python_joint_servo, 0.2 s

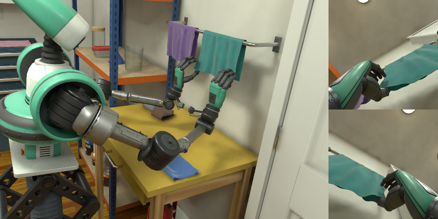R joints 62 20 -61 59 -114 -72 154, 685 -110 1209, 87 12 49, -48 -7 87, 32, tips 15 25 124, 21 72 125, 4 73 125, -13 70 121, -28 72 109. L joints 62 19 -63 57 -114 -74 156, 683 111 1202, 86 -12 50, 50 -7 -86, 32, tips 15 -25 124, 21 -71 125, 4 -73 125, -13 -70 122, -28 -72 109. Torso joints 283. Base. Camera -119 -964 1515, 48 79 -38, 87 -49 7
right.servo_j([1.076, 0.345, -1.068, 1.032, -1.993, -1.251, 2.693])
right.gripper.move(0.032)
right.move_thumb(0.015, 0.025, 0.124)
right.move_index(0.021, 0.072, 0.125)
right.move_middle(0.004, 0.073, 0.125)
right.move_ring(-0.013, 0.070, 0.121)
right.move_little(-0.028, 0.072, 0.109)
left.servo_j([1.082, 0.338, -1.095, 0.998, -1.997, -1.295, 2.715])
left.gripper.move(0.032)
left.move_thumb(0.015, -0.025, 0.124)
left.move_index(0.021, -0.071, 0.125)
left.move_middle(0.004, -0.073, 0.125)
left.move_ring(-0.013, -0.070, 0.122)
left.move_little(-0.028, -0.072, 0.109)
torso.move(0.283)
base.move(0.000, 0.000, 0.000)

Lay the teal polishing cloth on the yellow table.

right.servo_j([1.072, 0.350, -1.067, 1.045, -1.992, -1.249, 2.687])
right.gripper.move(0.028)
right.move_thumb(0.015, 0.028, 0.124)
right.move_index(0.021, 0.070, 0.125)
right.move_middle(0.004, 0.072, 0.125)
right.move_ring(-0.013, 0.068, 0.121)
right.move_little(-0.028, 0.070, 0.109)
left.servo_j([1.076, 0.346, -1.094, 1.015, -1.996, -1.293, 2.707])
left.gripper.move(0.024)
left.move_thumb(0.016, -0.033, 0.122)
left.move_index(0.021, -0.065, 0.124)
left.move_middle(0.004, -0.069, 0.124)
left.move_ring(-0.013, -0.066, 0.122)
left.move_little(-0.028, -0.068, 0.109)
